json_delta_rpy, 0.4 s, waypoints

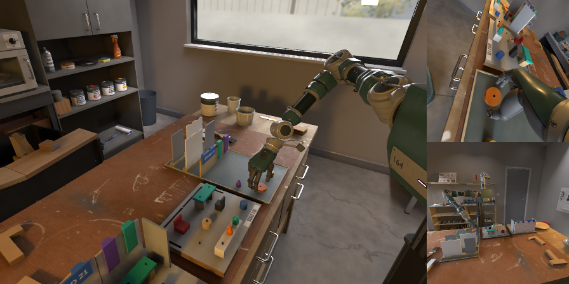R 331 -333 37, -1 0 -100, 76 65 -1, 63, tips 15 7 124, 24 86 125, 6 86 126, -10 40 66, -21 39 59. Base. Camera 536 458 656, -2 -87 -49, -100 0 2

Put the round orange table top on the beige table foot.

{"arm": {"position": {"x": 0.0, "y": 0.0, "z": -10.0}, "rotation": {"roll": 0.3, "pitch": -0.6, "yaw": 0.0}, "thumb": {"thumb_x": 0.1, "thumb_y": -0.5, "thumb_z": 0.0}, "index": {"index_x": 0.0, "index_y": 0.2, "index_z": 0.0}, "middle": {"middle_x": 0.0, "middle_y": 0.2, "middle_z": 0.0}, "little": {"little_x": -0.5, "little_y": 0.0, "little_z": -0.6}}, "base": {"forward": -0.1, "left": 0.2, "turn_left": 0.0}}
